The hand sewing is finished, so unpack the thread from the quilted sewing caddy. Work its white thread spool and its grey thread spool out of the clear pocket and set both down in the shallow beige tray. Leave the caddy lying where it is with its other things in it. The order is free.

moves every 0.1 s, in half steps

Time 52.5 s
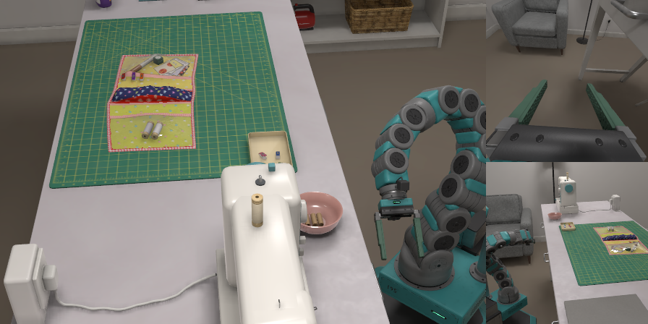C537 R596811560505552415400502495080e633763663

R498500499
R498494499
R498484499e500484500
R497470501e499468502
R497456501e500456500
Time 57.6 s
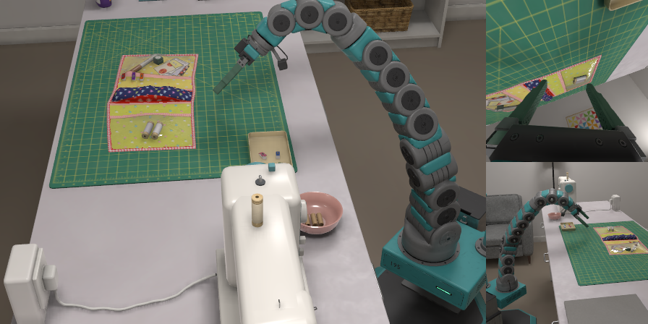C537 R482743651433572482486463408080e582722654

hold
hold
hold
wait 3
R501498498
R501496498
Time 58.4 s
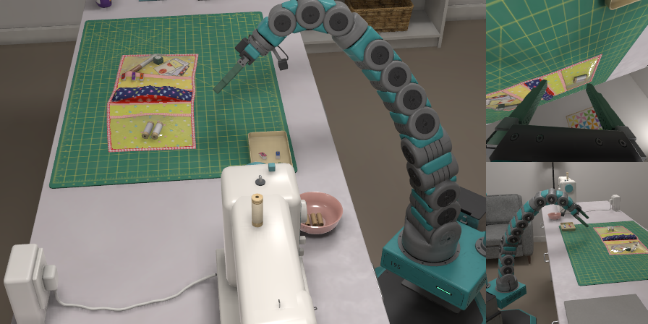C537 R482743651432571482486464408080e582721654

R499494502502500501500
R499488506503500503500
R498484510505500504500
R495482511506502505500
R492480512508502506500
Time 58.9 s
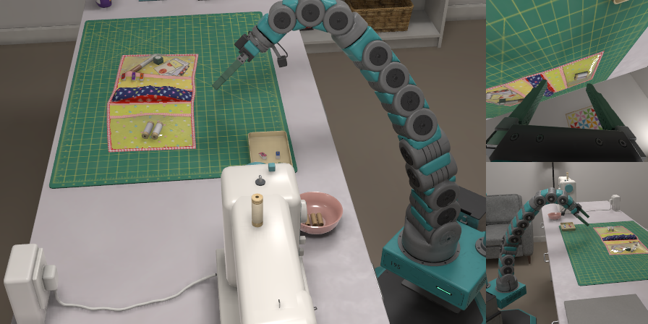C537 R481741652431570484486466407080e581721653

R491480514508500506500e501492498
R489480515510500507500
R485484517510500507500
R483484514510498507500
R481490518513498506500e487498500
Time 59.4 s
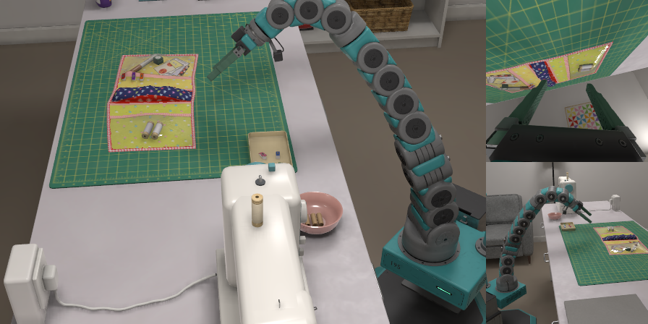C537 R478735656426567490488474404080e579721651

R481492518513498506500e490496502
R479496521514498504500e484502501
R474502519514496504500e478506505
R472510522512496503500e476508509
R474510523510496502500e477510511
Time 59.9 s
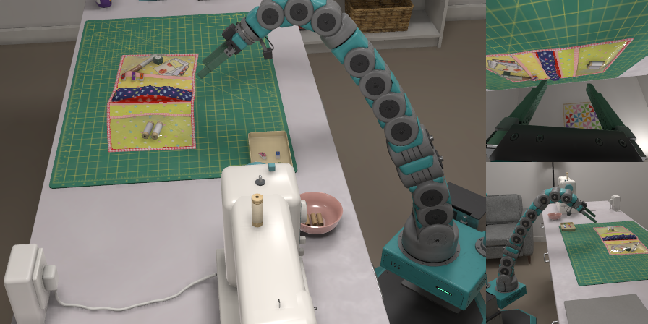C537 R470735663424565497492486401080e573722652

R475512521510494502500e478510514
R473520525511494501500e476514518
R474522523509496500500e476514518
R477524527507496499500e477516520
R479522521506494501500e482516520
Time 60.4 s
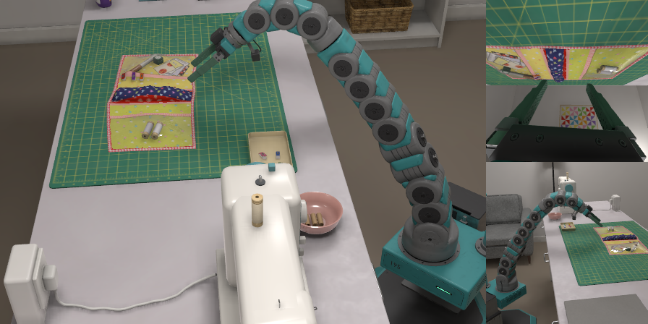C537 R462741669425566499497495400080e566726657

R481524522504494500500e484518521
R484524521504494500500e484516521
R485524522504496500500e488516521
R489522519503498499500
R491518514501496498500
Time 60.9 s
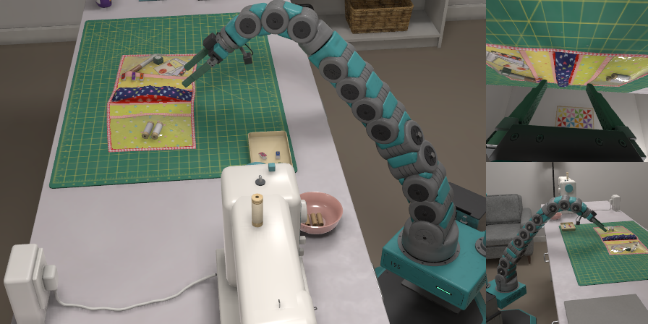C537 R457748676425567499501500400080e561730662

R494514508
R498508508
R501502503
hold
R503498499
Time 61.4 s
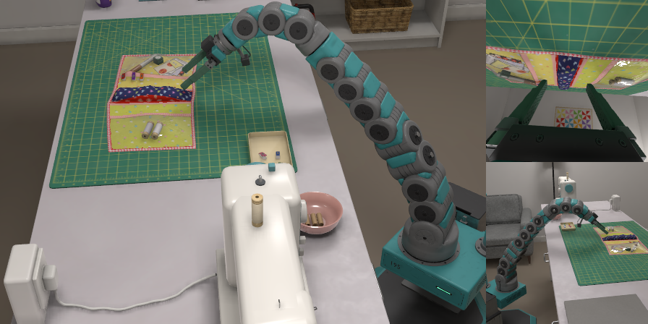C537 R456751677426567498502500400080e560732664

hold
hold
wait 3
R503496499
hold
hold
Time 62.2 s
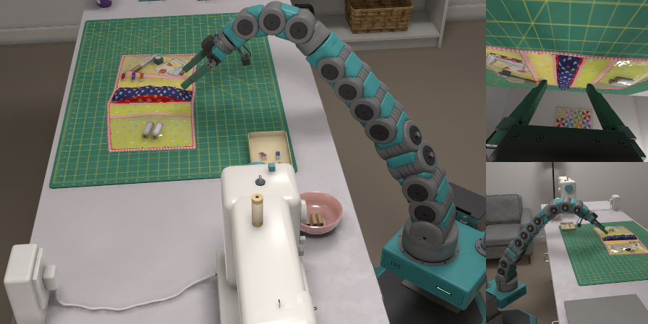C537 R456751677426567498502500400080e560731664

R498524499502500496500
R494548499501500494500
R492550498501500494500
R494542499501500494500
R498530499501500494500
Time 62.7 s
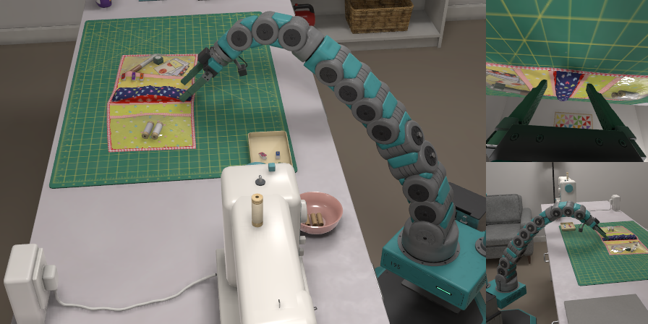C537 R455761677429570498503500400080e559733662

R501522498
R503510499
hold
hold
R501502498
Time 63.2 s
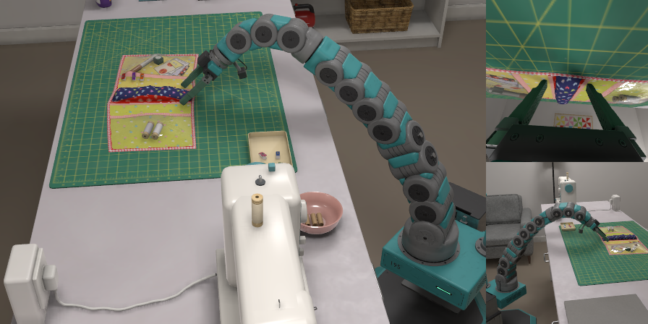C537 R455763677430571498502500400080e559733662

R503502497501500498500
R517504492500504496500
R533506486499510493500
R546506482499514488500
R552508478498516486500
